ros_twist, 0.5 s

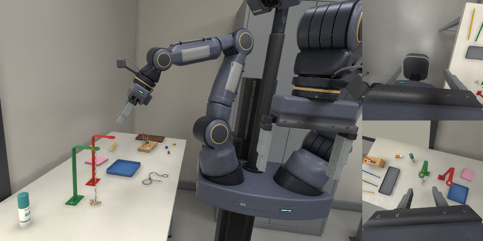R 174 -500 299, 19 -47 -86, -93 -37 0, 50. L 438 -82 312, 0 0 -100, 0 -100 0, 110. Camera 774 -267 450, -97 -7 -23, -9 99 9

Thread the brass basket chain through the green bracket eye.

right_twist: {linear: {x: -0.007, y: 0.021, z: 0.021}, angular: {x: 0.00, y: 0.00, z: 0.00}}
right_gripper: {position: 0.050}
left_twist: {linear: {x: 0.000, y: 0.000, z: 0.000}, angular: {x: 0.00, y: 0.00, z: 0.00}}
left_gripper: {position: 0.110}
